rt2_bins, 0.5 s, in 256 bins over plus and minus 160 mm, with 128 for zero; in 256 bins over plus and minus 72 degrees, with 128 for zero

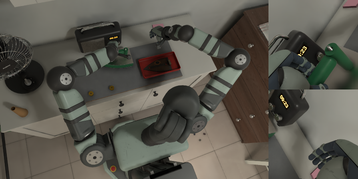R 534 -223 180, 0 -1 -100, 97 23 0, 40, tips 13 13 104, 17 66 105, 4 66 105, -10 66 102. L 544 -8 117, -1 -9 -100, -97 24 -1, 22, tips 14 -22 105, 15 -58 106, 3 -56 105, -11 -54 102. Base. Camera 41 135 1016, 28 -18 -94, -30 -95 10

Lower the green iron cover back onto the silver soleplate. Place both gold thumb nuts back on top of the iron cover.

0 128 128 128 128 128 128 128 128 128 128 128 128 128 128 128 128 128 128 128 126 130 163 128 128 128 111 127 138 128 130 120 128 128 119 128 128 117 128 128 128 128
